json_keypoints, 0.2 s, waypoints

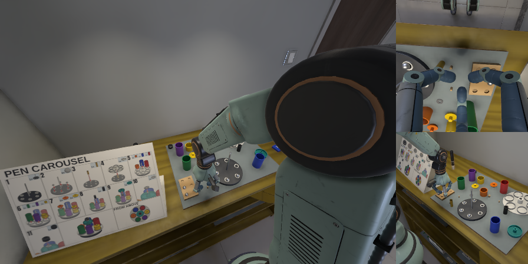R 339 30 84, 0 -1 -100, 46 89 -1, 25, tips 0 -21 132, 17 10 132, -18 10 132. Base. Camera 51 177 649, 72 -30 -62, -38 -93 0
{"arm": {"points": [339.6, 31.6, 204.3, 329.0, 10.6, 84.5, 349.6, 50.3, 84.0], "thumb": [0.0, -20.6, 132.3], "index": [17.4, 10.1, 132.2], "middle": [-17.8, 10.0, 132.3]}, "base": [0.0, 0.0, 0.000]}

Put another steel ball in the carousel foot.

{"arm": {"points": [381.0, 100.5, 180.5, 370.7, 80.8, 60.5, 391.1, 120.0, 60.5], "thumb": [0.0, -20.1, 132.4], "index": [16.6, 9.4, 132.0], "middle": [-17.9, 10.0, 132.2]}, "base": [-0.1, 0.1, 0.000]}
